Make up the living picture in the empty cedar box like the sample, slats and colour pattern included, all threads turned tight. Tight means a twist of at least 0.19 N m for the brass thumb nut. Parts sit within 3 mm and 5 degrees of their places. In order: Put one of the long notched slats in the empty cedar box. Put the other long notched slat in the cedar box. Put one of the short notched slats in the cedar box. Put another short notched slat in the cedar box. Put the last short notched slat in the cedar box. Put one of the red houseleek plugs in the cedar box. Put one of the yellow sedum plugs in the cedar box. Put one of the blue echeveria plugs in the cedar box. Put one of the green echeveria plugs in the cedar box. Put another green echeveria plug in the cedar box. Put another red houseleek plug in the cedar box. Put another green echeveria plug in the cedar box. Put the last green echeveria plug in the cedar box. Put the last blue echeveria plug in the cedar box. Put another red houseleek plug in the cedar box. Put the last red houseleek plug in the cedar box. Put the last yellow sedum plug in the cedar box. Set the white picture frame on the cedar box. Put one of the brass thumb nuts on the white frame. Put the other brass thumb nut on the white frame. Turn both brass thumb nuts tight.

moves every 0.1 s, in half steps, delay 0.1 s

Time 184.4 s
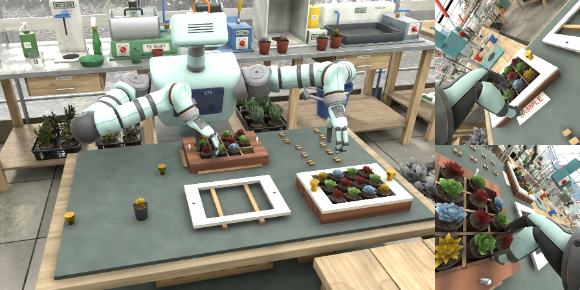C529 R491659523500600499583499445057t513504605i518574606m503573606e403630510 L586643502500600500481500598050t513492605i518429606m504430606e611616591

R483426481e484464507
R465446449e459490514
R446478420e441524521
R434496406
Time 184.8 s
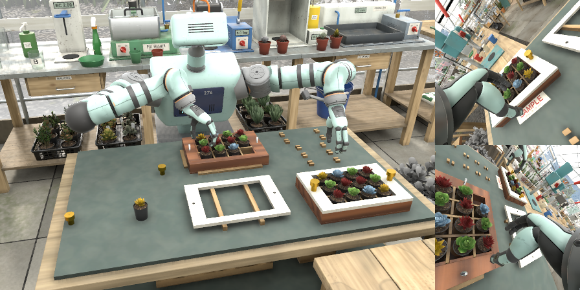C529 R488646517500600499584499445059t513503605i518575606m503575606e398623512 L586643502500600500481500598050t513492605i518429606m504430606e611616591

R433504404500500500500
R434504406
R436504406
R436504406
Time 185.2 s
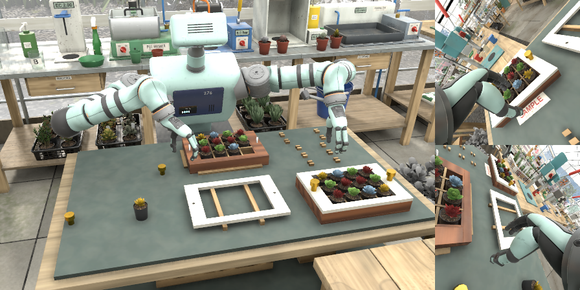C529 R474647495501600500584500445059t513503605i518575606m503575606e386630517 L586642502500600500481500598050t513492605i518429606m504430606e612616591

R436504406
R436506406
R438506409
R446502420
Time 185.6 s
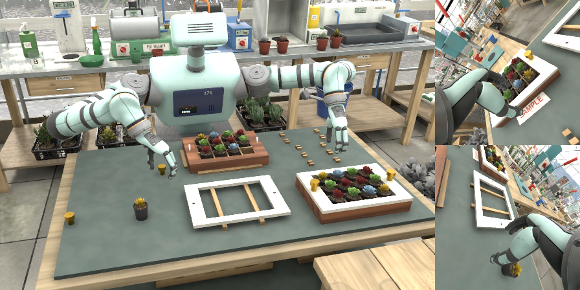C529 R460648474501600500584500445059t513503605i518575606m503575606e382633520 L586643502500600500481500598050t513492605i518429606m504430606e612616591

R456502434
R470502456
R483500474
R492496488
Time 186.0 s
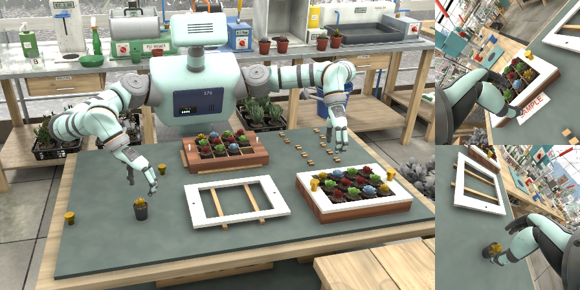C529 R450649459501600500584500445059t513503605i518575606m503575606e383635519 L586643502500600500481500598050t513492605i518429606m504430606e611616591

hold
hold
hold
hold
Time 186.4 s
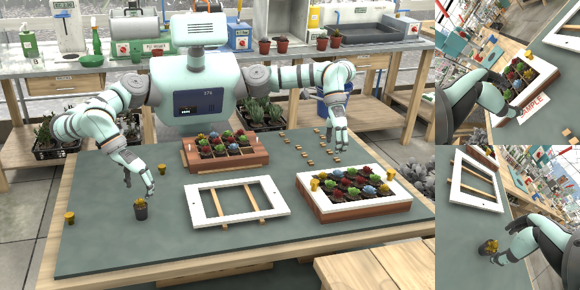C529 R449649457500600500584500445059t513503605i518575606m503575606e384635519 L586642502500600500481500598050t513492605i518429606m504430606e611616591

hold
hold
R502496502
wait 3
R500512502t500504500i500496500m500495500
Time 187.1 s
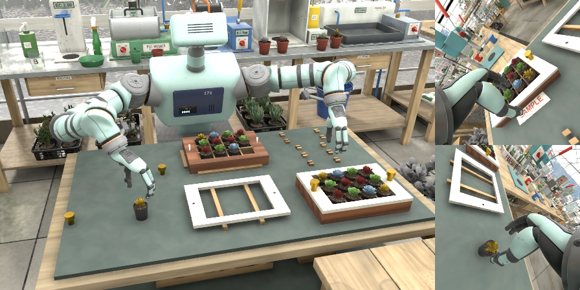C529 R449649457500600500584500445059t513503605i518575606m503575606e384635518 L586643502500600500481500598050t513492605i518429606m504430606e612616591

R500530502e504526499
R500540502t500504500m500495500e504534501
R498546502t500504500i500496500m500495500
R498538502t499504500i500496500m500495500
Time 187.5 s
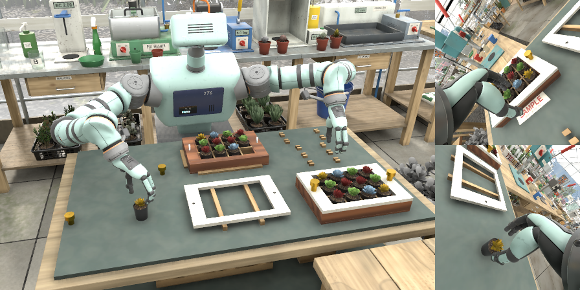C529 R450655457500600500584500445052t513507605i518572606m503570606e384639519 L586643502500600500481500598050t513492605i518429606m504430606e612617591

R500526502t499504500i500496500m500494500
R500512502t500504500i500495500m500494500
Rt500504500i500495500m500494500
Rt500504500i500495500m500494500
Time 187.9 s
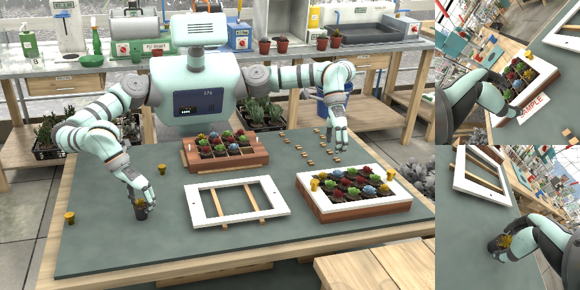C529 R449662457500600500584500445041t513511605i518567606m504564606e383643520 L586642502500600500481500598050t513492605i518429606m504430606e611616591

Rt500504500i500494500m500494500
Rt500499500i500494500m500499500
Ri500494500m500500499
Ri500494500
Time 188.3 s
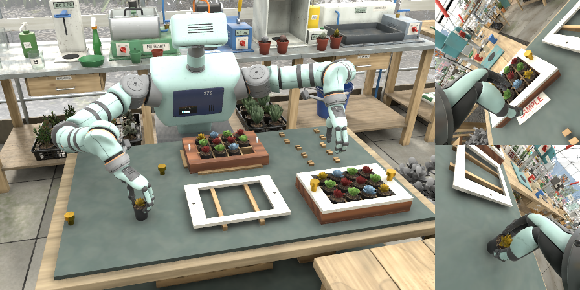C529 R449662457500600500584500445034t513513605i518560606m503559606e383643520 L586642502500600500481500598050t513492605i518429606m504430606e612616591

R500494502t500504499i500498499m500497499
R500478502t501510499i499497499m500496500
R499460504t501511499i499497499
R499438504i499495499m500497499
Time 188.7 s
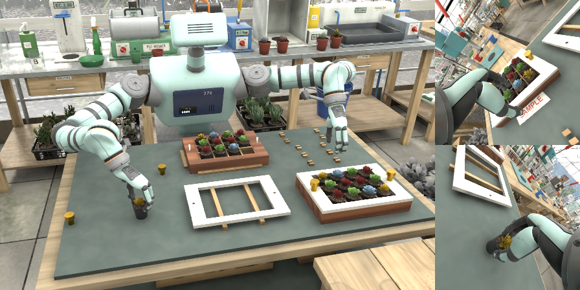C529 R450660457500600500584500445033t513513604i518557605m503558605e383642520 L586643502500600500481500598050t513492605i518429606m504430606e612616591

R503420507t500507499i500496499
R524422525i500495499
R546436545
R567462566
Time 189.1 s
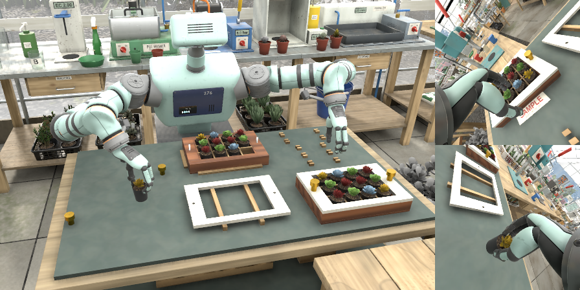C529 R452646459500600500584500445032t513513605i518558606m503558605e385633518 L585642502500600500481500598050t513492605i518429606m504430606e611616591

R581484579t500508499
R586494584t500509499i500495499m500496499
R588498584t500510499
R586498584
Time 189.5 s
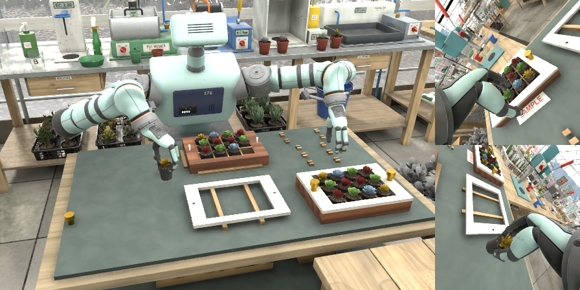C529 R468641475500600499583500445032t513513604i518557606m503558605e389629516 L586643502500600500481500598050t513492605i518429606m504430606e612616591

R586496584
R586496584e564490476
R586496584
R586496584
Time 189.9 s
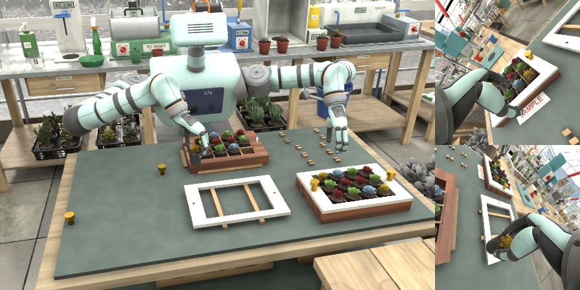C529 R487641493500600499583500445032t513514605i518557606m503558605e400625511 L586642502500600500481500598050t513492605i518429606m504430606e611616591

R586496584
R586496584
R584496583e595478494
R584496583e600480501
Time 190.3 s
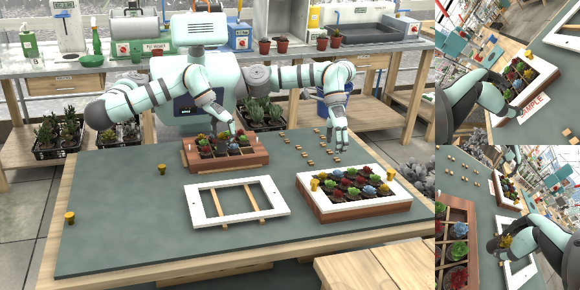C529 R507641512500600499583500445032t513514605i518557606m503558605e418619508 L586643502500600500481500598050t513492605i518429606m504430606e611616591

R579502578
R558522558
R532544535
R511542516
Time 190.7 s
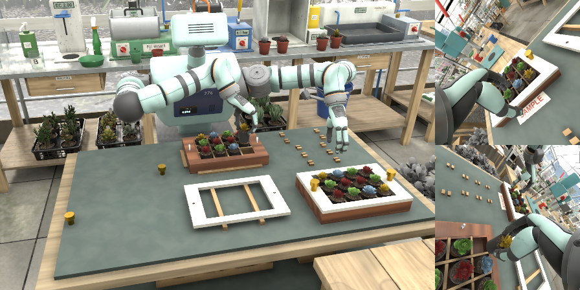C529 R524643528499600499583500445032t513514605i518557606m503558605e438614509 L586643502500600500481500598050t513492605i518429606m504430606e611616590

R501528506t500508499
R498512502t500506499i500496499
R498502502
Rt500507499
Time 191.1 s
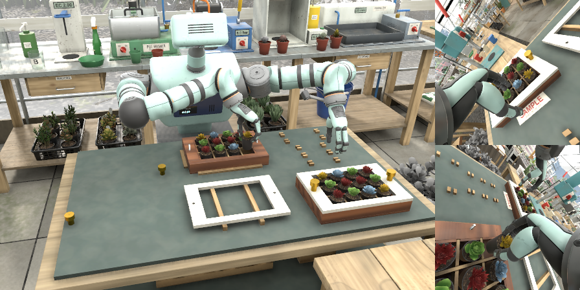C529 R525651530500600500584500445032t513513605i518557606m503558605e440619509 L586643501500600500481500598050t513492605i518429606m504430606e611617590

hold
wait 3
R496498501
hold
hold
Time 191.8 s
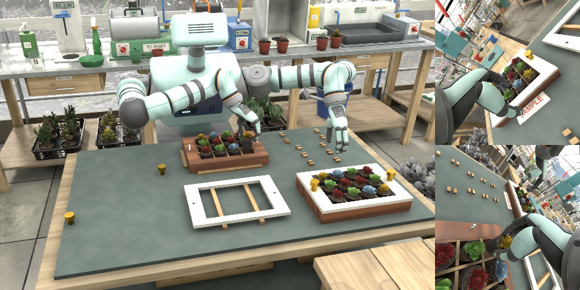C529 R525651530500600500584500445032t513513604i518557605m503558605e440619509 L586643502500600500481500598050t513492605i518429606m504430606e611617591

hold
R500510500
R502524498
R502532500
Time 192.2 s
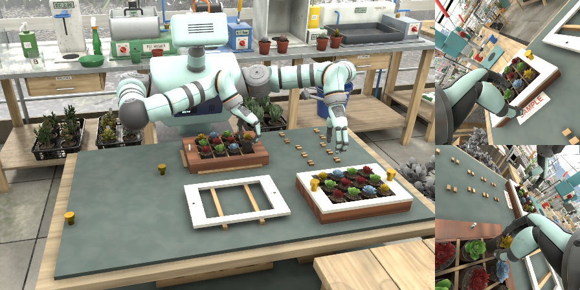C529 R525652529500600500584500445032t513513604i518557605m503558605e440620509 L586643502500600500481500598050t513492605i518429606m504430606e611616591

R500534502500498500500
R497526504
R497516504500500500500
R498506502
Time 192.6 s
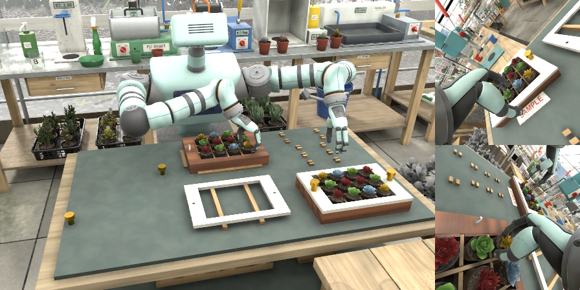C529 R526659529500600500584500446032t513513604i518557605m503558605e440625508 L586643502500600500481500598050t513492605i518429606m504430606e611617591

hold
hold
Rt500504500i500498500m500498500 L489498496500508500500t500504500i500496500m500496500
R498500502t500501500i499500500m500499500 L476498487500520500500
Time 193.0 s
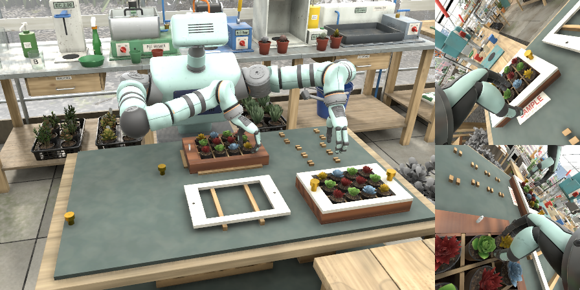C529 R526661529500600500584500446032t513513604i518557605m503557605e440626508 L586643502500600500481500598050t513492605i518429606m504430606e611617591

Rt500499500i500501500m500501500 L462500476500536500500
Rt500499500i500502500m500502500 L448502466500550500500
R498498500t500498500i500503500m500503500 L440502460500558500500
Rt500497500i500504500m500504500 L436504459500560500500
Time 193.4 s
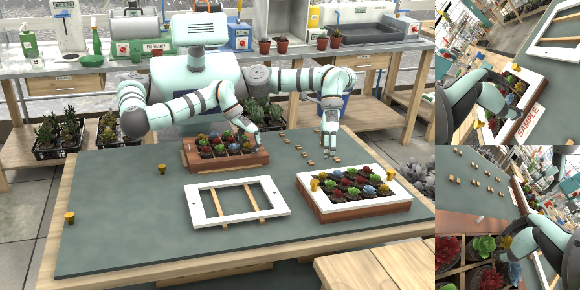C529 R526661529500600500584500446035t512511605i518558605m503559605e440626508 L577643495500600501512499599057t512496605i518425606m504426605e610621583

R498496502t500492500i500514500m500513500 L436504459498560500500
R498492502t500490500i500521499m500519499e500508500 L438500460498560500500
R498478502t500494500m501517499 L438500460500560500500
R496462501t500499500i500506500m501506500 L437502459500560502500
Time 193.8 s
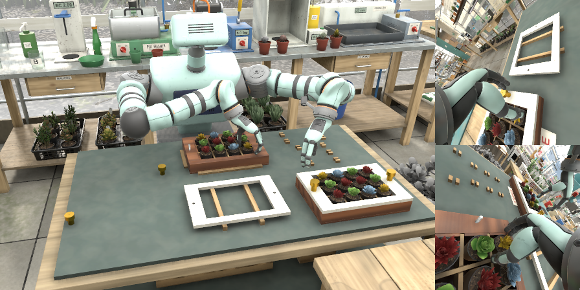C529 R526660529500600500584500445059t512503605i518574605m503574605e440626508 L563645485500600501555499583058t512496605i518425606m504426605e604627568

R486440487500494500500t500502500i500498501m500499501 L436504461498560500500
R473428468500486500500 L436504461498560500500
R454450442500478500500m500498500 L436502459498560500500
R438480419500470500500e422552491 L438506462498556500500
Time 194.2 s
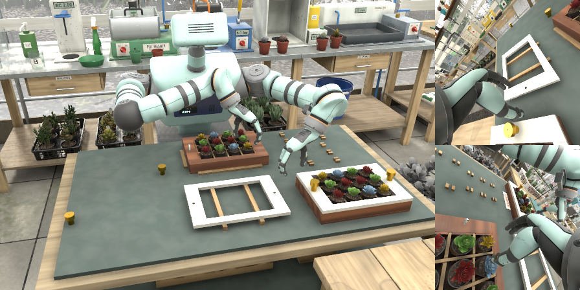C529 R522647524500600500588500452059t512504605i518575606m503576606e436620508 L550646476500600500587500550058t512496605i518425606m504426605e591630552

R432496410500466500500e422566495 L451526470500544500500
R430498407500464500500e431556501 L467544481500532500500
R432498410500464500500e444544506 L485542493498516500500
R434496410498464500500e458534506 L496530499
